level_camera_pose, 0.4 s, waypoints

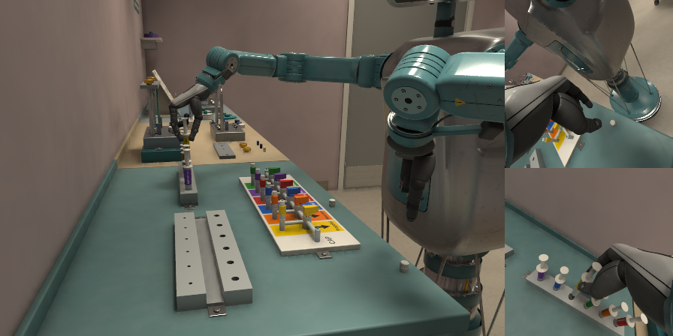R -169 192 1015, 4 97 -24, -98 0 -19, 3, tips 16 34 124, 16 60 125, 6 44 66. L 248 223 588, 0 100 0, -32 0 -95, 16, tips 15 -25 125, 16 -69 125, 6 -43 74. Base. Camera 335, 0 26 96, 100 0 0
R458548504504597476402500481003t500500500i500500500m500500500 L562556397500600500468500405016t500500500i500500500m500500500 B500500500

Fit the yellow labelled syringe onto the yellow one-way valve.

R468542489503597476402499481000t501511497i502488496m500501496 Li500501499
